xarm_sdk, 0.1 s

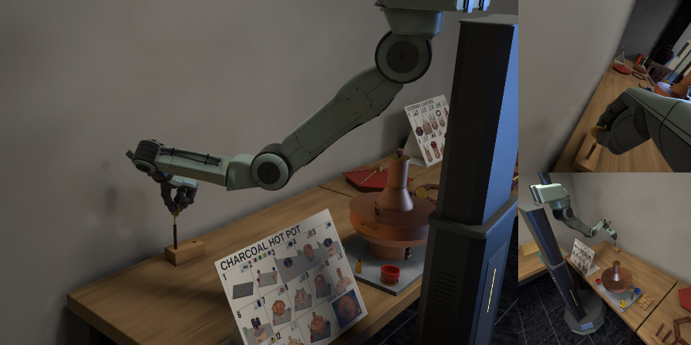R 722 84 189, 26 -11 -96, -15 -99 7, 0, tips 20 47 148, 30 65 150, 8 65 149, -13 50 70. Base. Camera -448 1199 872, 57 -75 -34, -79 -61 2
arm.set_servo_cartesian([722.1, 83.6, 188.9, 176.0, -15.9, -7.7])
arm.set_gripper_position(0)
arm.move_thumb(19.6, 47.0, 147.7)
arm.move_index(29.9, 64.7, 149.6)
arm.move_middle(7.7, 65.0, 148.9)
arm.move_ring(-13.4, 49.5, 69.8)
base.move(0.0, 0.0, 0.0)

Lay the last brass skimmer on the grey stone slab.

arm.set_servo_cartesian([722.2, 83.6, 219.8, 176.0, -15.9, -7.7])
arm.move_thumb(21.9, 63.5, 141.5)
arm.move_index(28.8, 57.1, 146.5)
arm.move_middle(7.2, 57.5, 145.3)
arm.move_ring(-13.4, 50.4, 67.7)
